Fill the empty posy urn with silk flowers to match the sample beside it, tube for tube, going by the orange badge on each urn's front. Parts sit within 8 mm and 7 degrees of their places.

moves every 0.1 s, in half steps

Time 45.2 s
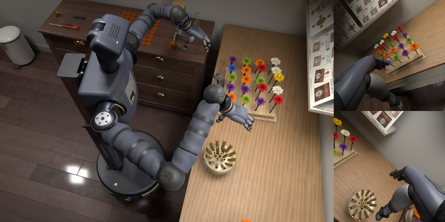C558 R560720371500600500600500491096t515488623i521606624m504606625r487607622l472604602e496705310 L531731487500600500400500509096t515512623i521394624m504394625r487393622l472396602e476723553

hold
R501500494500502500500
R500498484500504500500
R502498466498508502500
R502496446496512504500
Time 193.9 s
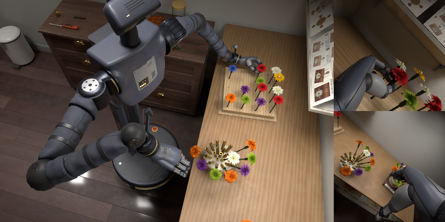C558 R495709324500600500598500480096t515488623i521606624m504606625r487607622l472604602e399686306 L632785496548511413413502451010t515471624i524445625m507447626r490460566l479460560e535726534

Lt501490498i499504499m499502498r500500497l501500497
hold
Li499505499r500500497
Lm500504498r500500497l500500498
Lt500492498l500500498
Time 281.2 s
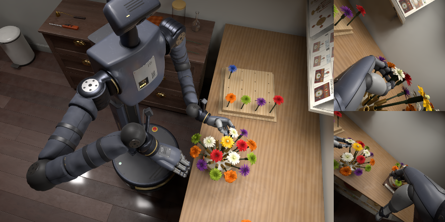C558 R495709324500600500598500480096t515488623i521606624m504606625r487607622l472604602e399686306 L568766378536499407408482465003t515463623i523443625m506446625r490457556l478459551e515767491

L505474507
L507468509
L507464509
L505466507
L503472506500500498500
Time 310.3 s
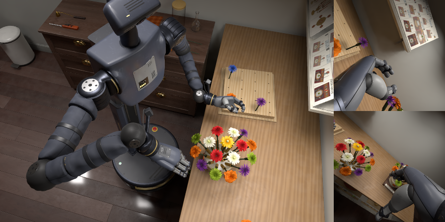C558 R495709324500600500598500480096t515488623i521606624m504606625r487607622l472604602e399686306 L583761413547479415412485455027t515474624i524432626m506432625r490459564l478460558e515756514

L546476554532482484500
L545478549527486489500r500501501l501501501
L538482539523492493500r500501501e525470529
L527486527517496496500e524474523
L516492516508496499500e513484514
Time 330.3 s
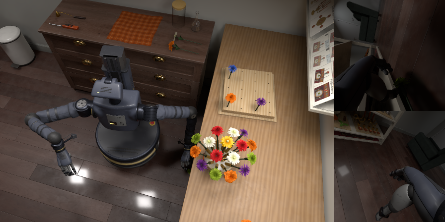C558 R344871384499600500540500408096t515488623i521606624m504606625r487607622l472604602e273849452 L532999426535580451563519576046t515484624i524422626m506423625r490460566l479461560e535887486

L512526483
L512530481
L512528481
L510524485
L507516489
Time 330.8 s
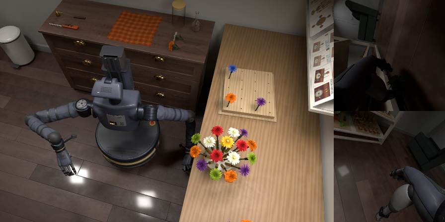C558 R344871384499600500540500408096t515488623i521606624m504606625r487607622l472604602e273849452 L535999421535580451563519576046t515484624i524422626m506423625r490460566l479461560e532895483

L503510494
hold
hold
Lt500495500i500505500m500504500
Lt500494500i500506500m500505500
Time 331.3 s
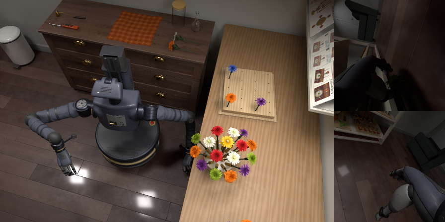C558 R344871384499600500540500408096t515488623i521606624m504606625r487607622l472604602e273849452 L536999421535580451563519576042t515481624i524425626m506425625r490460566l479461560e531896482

Li500506500m500505500
Lt500496500i500506500m500505500
Lt500497500i500506500m500505500
Lt500497500i500506500m500505500
Lt500497500i500506500m500505500
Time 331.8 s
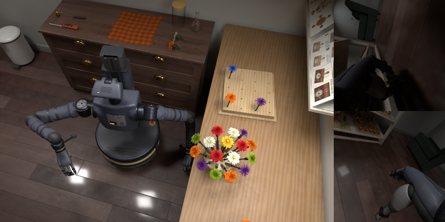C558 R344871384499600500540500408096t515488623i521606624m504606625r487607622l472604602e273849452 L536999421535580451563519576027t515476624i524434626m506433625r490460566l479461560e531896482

Lt500497500i500506500m500505500
Lt500497500i500506500m500505500
Lt499496500i500506500m500505500
Lt499496500i500507500m500505500
Lt500496500i499507499m500505500
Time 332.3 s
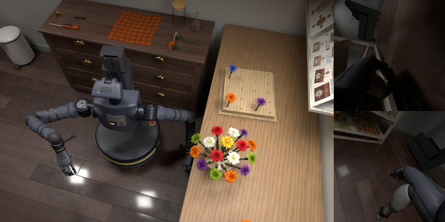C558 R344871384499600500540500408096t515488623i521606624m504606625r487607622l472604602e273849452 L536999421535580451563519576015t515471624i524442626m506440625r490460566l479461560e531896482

L502500500t500496500i499504499m500505500
L502500500t500501500i499501499m500505500
Lt500497499i500503499m500501499
Lt501493498i499505499m500502498r500500498l500500498
Li500504499r500500497l500500497
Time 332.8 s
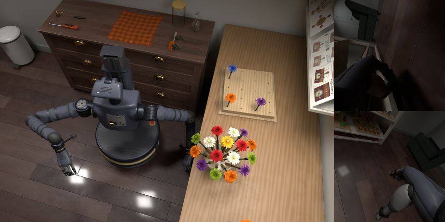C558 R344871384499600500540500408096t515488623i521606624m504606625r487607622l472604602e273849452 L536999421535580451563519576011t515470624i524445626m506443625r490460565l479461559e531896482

Lm500503499
Lr500500497l501500497
Li499504499r500500497
Ll500499498
L498500500
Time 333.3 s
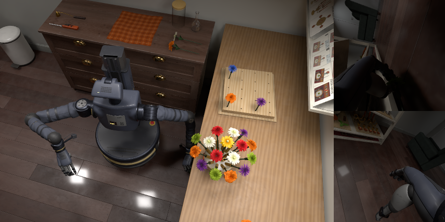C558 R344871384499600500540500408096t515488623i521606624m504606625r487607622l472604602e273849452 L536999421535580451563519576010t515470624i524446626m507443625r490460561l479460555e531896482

L492498501r500499498l500499499
L484498502
L471498507
L459498507
L447500508
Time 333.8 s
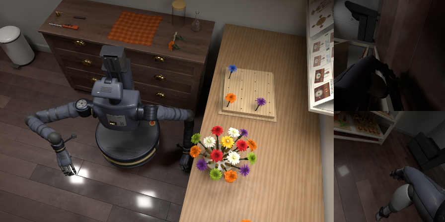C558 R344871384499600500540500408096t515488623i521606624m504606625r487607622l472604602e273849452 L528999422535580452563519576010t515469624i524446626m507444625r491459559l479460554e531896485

L440500511e490504519
L440500511e490504521
L442500512
L451500508
L463498508
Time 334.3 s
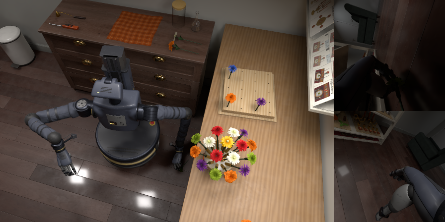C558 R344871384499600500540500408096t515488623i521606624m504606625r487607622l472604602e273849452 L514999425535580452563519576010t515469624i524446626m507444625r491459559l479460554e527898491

L475502505
L486502502
L492502499
hold
L500500500
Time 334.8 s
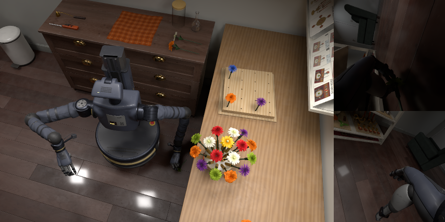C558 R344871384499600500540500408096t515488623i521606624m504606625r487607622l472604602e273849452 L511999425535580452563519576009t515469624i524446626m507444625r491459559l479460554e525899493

hold
Lt501496499i499503499m500501499r499499500
Lt500499500i500501500m500501500r500499500
Lt500501500i500499500m500499500r500501500
Lt500502500i500498500m500498500r500501500
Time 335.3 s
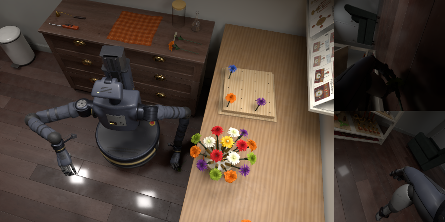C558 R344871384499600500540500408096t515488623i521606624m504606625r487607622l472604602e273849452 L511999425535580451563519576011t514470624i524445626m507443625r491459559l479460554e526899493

Lt500504500i500496500m500496500
Lt500505500i500495500m500495500
Lt500512500i499487499m500486500r500500502l500500502
Lt501511500i499485499m500485500l500502503
Lt501506500i500486499
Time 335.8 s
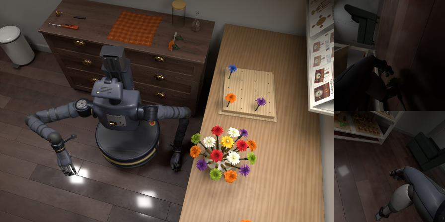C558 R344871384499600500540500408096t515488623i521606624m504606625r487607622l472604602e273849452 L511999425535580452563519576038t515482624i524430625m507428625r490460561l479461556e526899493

Li500492500r500500502l501501503
Lr500500502
Lr500500502
L500498502r500500502l500500501
L498490504r500500502l500500501
L495480507r500500502
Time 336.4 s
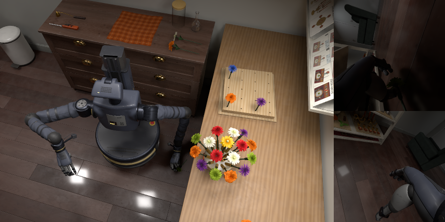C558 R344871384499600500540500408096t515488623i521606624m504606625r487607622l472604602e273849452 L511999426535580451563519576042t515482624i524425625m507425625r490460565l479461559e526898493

L493468511502500504500
L495458511503500508500
L512456503502494514500
L529462495504486521500t500496500i500504500m500504500
L535474492507476527500m500505500
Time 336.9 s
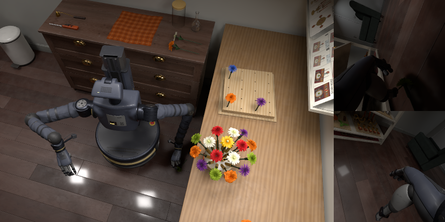C558 R344871384499600500540500408096t515488623i521606624m504606625r487607622l472604602e273849452 L512997427530584454559522578042t515482624i524425625m507425625r490460566l479461559e532888494

L535486494509466531500t500496500i500505500
L530494497509454531500t500496500i500504500m500504500e504488504
L526498501511446531500
L520500502511440529500t500499500i500501500m500501500
L514500504509438527500t500495499i500503499m499503499r500500499l500499499
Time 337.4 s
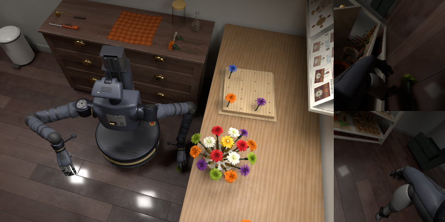C558 R344871384499600500540500408096t515488623i521606624m504606625r487607622l472604602e273849452 L520995427518595473511526596029t515476624i524432625m507432625r490460566l479461559e532885497

L509502507507436525500t499500500i500501500m500501500r499500500l500499500e471516539
L505502509508436521500t500496500i500502500m500502500r500500499e475518525
L499504512506436519500t500501501i500499501m500498501r500500501l500500501e476520519
L496506514504438517500
L494508513500444514500
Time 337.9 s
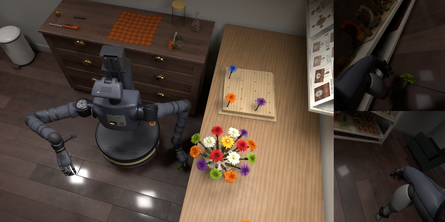C558 R344871384499600500540500408096t515488623i521606624m504606625r487607622l472604602e273849452 L520996430510599486451517586027t515474624i524432626m506432625r490460566l479461559e525890504

L493508511499450510500i500499500
L493506509499458508500
L493504505499468506500
L498502504500482504500
hold
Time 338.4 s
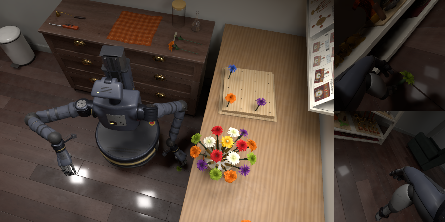C558 R344871384499600500540500408096t515488623i521606624m504606625r487607622l472604602e273849452 L519997433507599488424513564028t515475625i524432626m506431626r490460566l479461560e519896507

L500500500
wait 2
L502504500
L504510500500498500500
L506518499
L506526497
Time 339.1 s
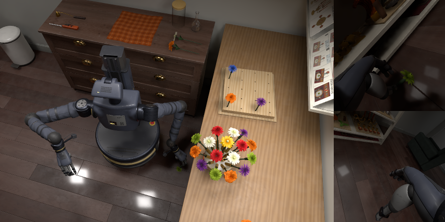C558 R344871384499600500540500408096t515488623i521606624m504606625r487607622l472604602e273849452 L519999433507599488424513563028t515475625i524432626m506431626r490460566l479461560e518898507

L505536494
L503542492500498500500
L501542492
L499538492
L497526492
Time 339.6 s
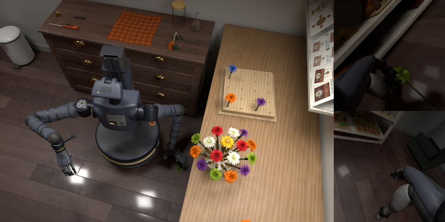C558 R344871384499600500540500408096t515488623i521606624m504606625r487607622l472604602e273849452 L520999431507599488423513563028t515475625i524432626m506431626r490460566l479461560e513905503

L497516492
hold
hold
hold
L500500500t500494500i500506500m500506500
hold
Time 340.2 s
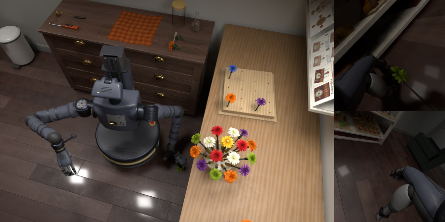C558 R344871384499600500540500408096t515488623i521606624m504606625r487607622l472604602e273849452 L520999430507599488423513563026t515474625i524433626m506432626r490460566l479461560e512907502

Lt500494500i500506500m500506500
Lt500495500i500506500m500506500
Lt500495500i500506500m500506500
Lt500495500i500506500m500506500
Lt500495500i500507500m500506500
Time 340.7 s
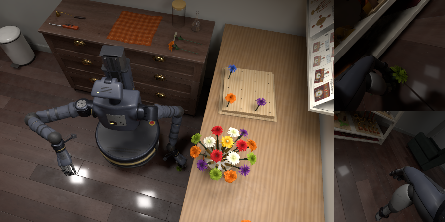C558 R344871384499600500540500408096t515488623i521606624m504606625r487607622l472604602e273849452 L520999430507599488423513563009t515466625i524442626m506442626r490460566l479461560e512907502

Lt500497499i500502499m500502499
Lt500492497i499503498m500503498r500500499l500500499
Lt501487496i498504498m500504497r500500497l501500497
Lt501487496i498505498m500505497
Li499507498m499506497r500500497
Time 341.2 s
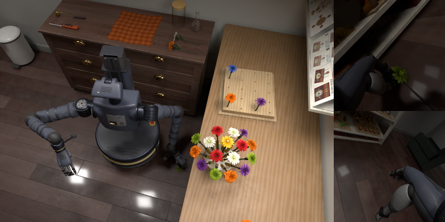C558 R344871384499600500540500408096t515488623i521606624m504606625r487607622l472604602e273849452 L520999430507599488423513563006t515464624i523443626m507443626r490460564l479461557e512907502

Lm499507497r500500497l501500498
Ll500500498
Lt502488496r500500497l500500498
L500494500r500500497l500500498
L498486500
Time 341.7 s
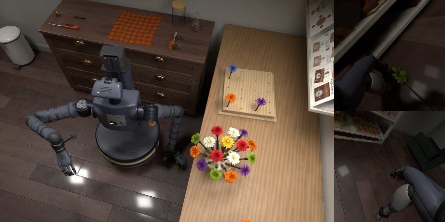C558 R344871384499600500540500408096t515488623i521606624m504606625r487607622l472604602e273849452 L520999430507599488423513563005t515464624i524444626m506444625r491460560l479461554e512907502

L496470502r500499497l500499498
L496454502
L494446497498500498500
L495450491498500496500r499499499l500499499
L495458475497500492500
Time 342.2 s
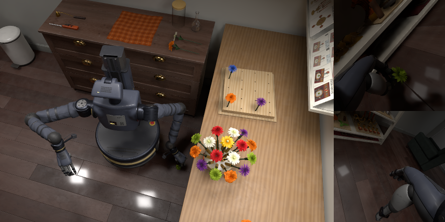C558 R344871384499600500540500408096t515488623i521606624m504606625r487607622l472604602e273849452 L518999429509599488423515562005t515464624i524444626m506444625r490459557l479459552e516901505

L495464453495498487500
L491472435490500485500m500505498r500498499l500499499
L490482426486502484500
L486490432483506488500
L482492442481512494500
